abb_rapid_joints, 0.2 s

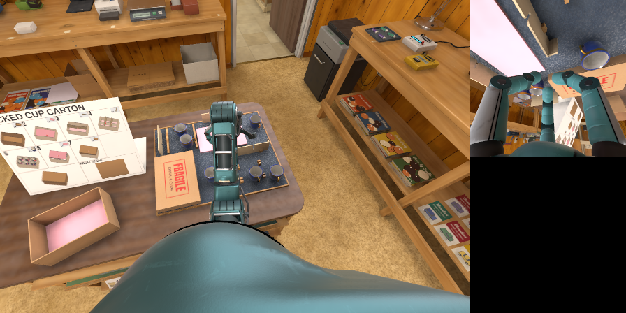R joints 11 28 104 -9 -97 -133, 566 -57 118, 19 33 -93, -60 79 16, 20, tips 0 -21 151, 14 8 151, -14 8 151. Torso joints 567. Base. Camera 99 -16 729, 54 -12 -83, -23 -97 0
MoveAbsJ [10.8,27.6,104.2,-8.9,-96.8,-133.2], vmax, fine, tool0;
g_MoveTo 19.5;
Set_thumb [0.0,-20.8,151.4];
Set_index [14.5,8.4,150.9];
Set_middle [-14.5,8.3,150.9];
Set_torso [567.3];
Set_base [0.0,0.0,0.0];

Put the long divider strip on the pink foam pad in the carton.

MoveAbsJ [16.8,33.0,94.1,-2.9,-99.5,-134.8], vmax, fine, tool0;
g_MoveTo 19.9;
Set_thumb [0.0,-19.9,152.1];
Set_index [13.5,8.4,150.9];
Set_middle [-13.5,8.3,150.9];
